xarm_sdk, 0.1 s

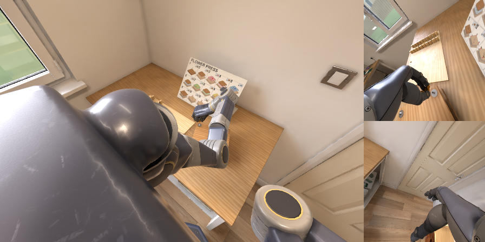R 421 -257 1135, 0 0 -100, 100 0 0, 96, tips 15 -12 123, 21 106 124, 4 106 125, -13 107 122, -28 104 102. L 464 490 923, -1 1 -100, 67 -74 -1, 7, tips 15 -36 125, 23 -58 125, 6 -59 125, -10 -43 56, -22 -42 51. Base. Head 58 50. Camera 75 66 1586, 34 54 -77, 85 -53 0
right.set_servo_cartesian([420.7, -256.8, 1134.5, -179.9, 0.0, 90.0])
right.set_gripper_position(850)
right.move_thumb(14.9, -12.0, 123.1)
right.move_index(21.1, 105.6, 124.2)
right.move_middle(3.9, 106.3, 125.3)
right.move_ring(-12.5, 106.7, 121.6)
right.move_little(-28.2, 104.4, 102.2)
left.set_servo_cartesian([464.4, 489.9, 922.7, -179.4, 0.0, 42.2])
left.set_gripper_position(63)
left.move_thumb(14.7, -36.1, 124.7)
left.move_index(23.3, -57.6, 125.1)
left.move_middle(5.8, -58.9, 125.2)
left.move_ring(-9.8, -43.2, 56.2)
left.move_little(-22.2, -42.2, 50.7)
base.move(0.0, 0.0, 0.0)
head.move(57.9, 50.0)

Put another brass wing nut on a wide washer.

right.set_servo_cartesian([420.8, -256.6, 1134.5, -179.9, 0.1, 90.0])
left.set_servo_cartesian([467.0, 491.1, 903.6, -179.5, 0.0, 42.1])
left.set_gripper_position(0)
left.move_thumb(14.4, -44.3, 122.4)
left.move_index(23.5, -54.3, 124.0)
left.move_middle(5.7, -54.1, 123.3)
left.move_ring(-9.8, -42.5, 57.1)
left.move_little(-21.9, -42.3, 50.5)
base.move(-0.2, 0.0, 0.0)
